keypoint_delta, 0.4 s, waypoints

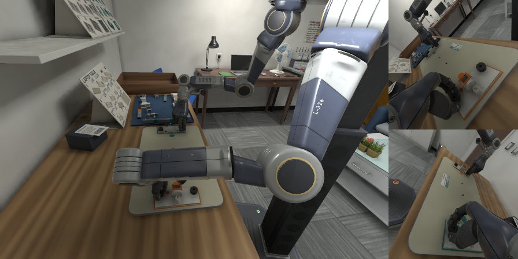R -33 466 809, 1 100 0, -14 0 -99, 16, tips 10 31 124, 24 58 125, 8 66 126, -10 43 56, -22 42 51. L -86 466 386, 0 100 0, -14 0 -99, 17, tips 16 -30 124, 24 -64 126, 5 -60 125, -10 -43 56, -22 -42 51. Base. Camera 1298, 3 51 86, 100 -5 0

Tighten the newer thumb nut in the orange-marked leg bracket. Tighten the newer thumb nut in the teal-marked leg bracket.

R499501500502500515497500489t501492500i501510500m500508499r500498502l500499502 L501501500498499486503500514t499509500i500491500m500489500r500501501l500500502 B500500500
